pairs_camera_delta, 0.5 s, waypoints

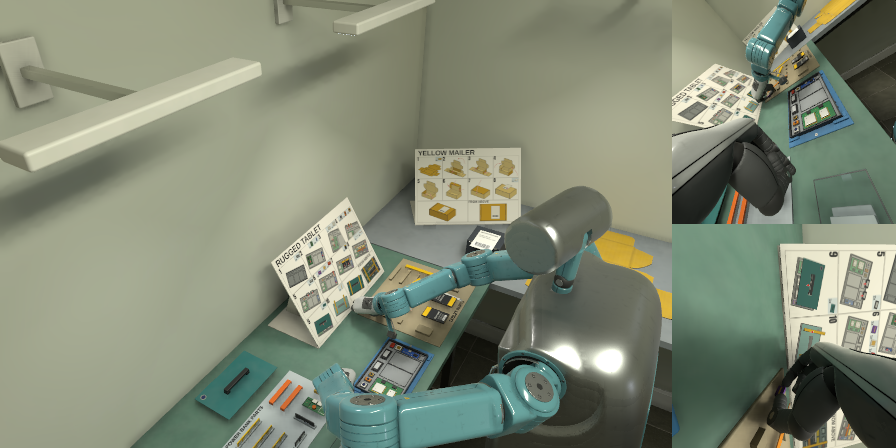R 106 279 1648, 22 31 93, -95 -16 27, 5, tips 17 32 107, 18 61 108, 7 43 74. L 26 445 1282, 2 83 55, -13 55 -83, 0, tips 21 -44 80, 17 -47 124, 6 -43 74. Base. Camera 1145, -2 -84 -55

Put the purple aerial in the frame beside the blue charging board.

R: position x=+0 y=-1 z=+0 grip=-5 thumb thumb_x=+1 thumb_y=+3 thumb_z=-3 index index_x=+1 index_y=-5 index_z=-3 middle middle_x=+0 middle_y=+0 middle_z=-3 | L: position x=+0 y=+0 z=+0 rotation rx=+0.8 ry=+0.2 rz=-0.3 thumb thumb_x=+0 thumb_y=+0 thumb_z=+0 index index_x=+0 index_y=+0 index_z=+0 middle middle_x=+0 middle_y=+0 middle_z=+0 | base forward=+0 left=+0 turn_left=+0.0
